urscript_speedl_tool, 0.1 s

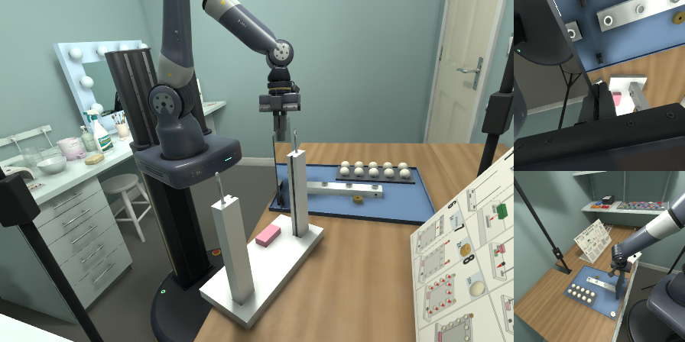R 39 247 740, -9 97 -24, 94 1 -33, 4. Base. Camera 454, -5 43 90, 99 12 0

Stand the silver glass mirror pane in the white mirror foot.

speedl(in_tool([-0.045, -0.002, -0.114, -0.01, 0.03, 0.34]), a=5)
rq_move(255)
set_base([0.000, 0.000, 0.00])
